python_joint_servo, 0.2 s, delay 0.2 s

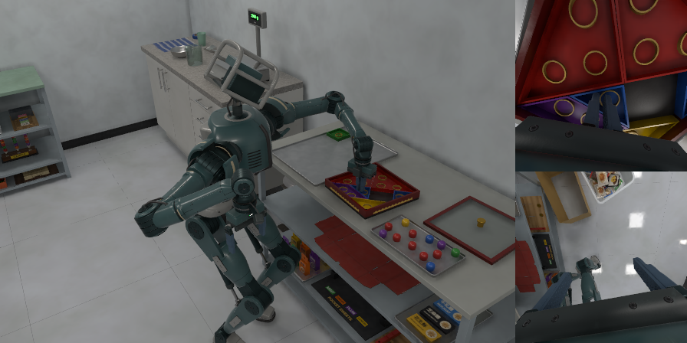R joints 152 94 -126 124 -78 113 -128, 298 -405 216, 0 -1 -100, -32 -95 1, 110. L joints 88 61 -101 109 -96 78 125, 429 287 32, 1 1 -100, 97 -23 0, 8. Torso joints 338. Base. Camera 900 -1314 1118, -44 73 -52, 87 49 -5
right.servo_j([2.652, 1.635, -2.207, 2.158, -1.367, 1.975, -2.230])
right.gripper.move(0.110)
left.servo_j([1.539, 1.064, -1.766, 1.894, -1.667, 1.366, 2.179])
left.gripper.move(0.008)
torso.move(0.338)
base.move(0.000, 0.000, 0.000)

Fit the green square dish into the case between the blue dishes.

right.servo_j([2.653, 1.634, -2.207, 2.160, -1.366, 1.976, -2.228])
left.servo_j([1.615, 1.178, -1.712, 1.961, -1.602, 1.475, 2.108])
left.gripper.move(0.043)
